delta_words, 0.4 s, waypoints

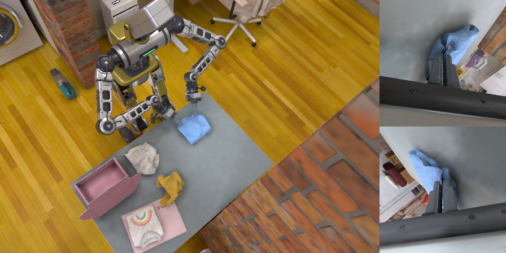R 70 1512 716, 73 57 -36, -38 79 48, 4. L 160 1512 786, 18 58 -80, 38 -79 -48, 4. Base. Camera 1546, 8 90 42, 100 -8 0

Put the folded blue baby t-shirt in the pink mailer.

R right 29 up 138 near 42 tipaway 18 tipleft 14 close 1 L right 30 up 139 near 42 tipaway 18 tipleft 14 close 2 B500500500
